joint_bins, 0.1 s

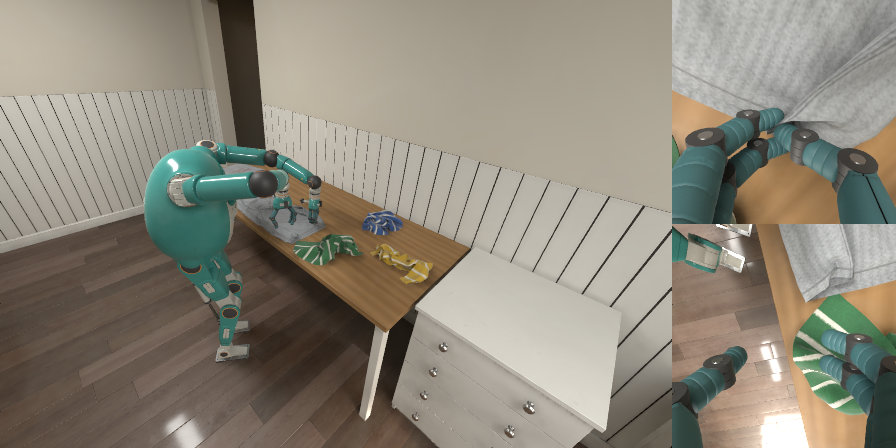R joints 104 56 -94 119 97 -71 60, 371 -114 954, 1 0 -100, 93 38 1, 59, tips 0 -39 146, 12 38 147, -12 37 147. L joints 87 26 -80 61 -92 78 110, 550 50 850, 0 -1 -100, 53 85 -1, 0, tips 0 1 142, 12 -8 146, -12 -1 144. Torso joints 485. Base. Camera 314 -1281 1666, 22 82 -52, 97 -23 5

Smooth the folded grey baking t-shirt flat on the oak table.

128 129 128 129 127 128 125 121 128 128 128 128 128 128 128 128 128 127 127 127 128 127 126 137 0 128 128 128 128 128 128 128 128 128 128 128 128 128
